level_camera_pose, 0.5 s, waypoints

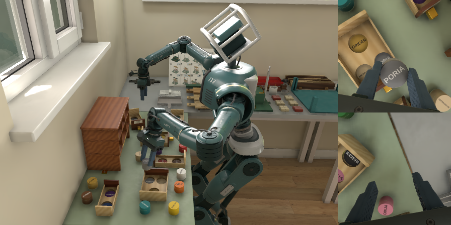R -146 730 1569, -1 100 0, 20 0 98, 56. L -87 743 952, -22 96 -19, -67 -1 74, 40. Base. Camera 851, 1 47 88, 100 -1 0
R463682642499600500520500598056 L478686488478596481433499574040 B500500500

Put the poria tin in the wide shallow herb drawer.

L481693484479596480431500572031
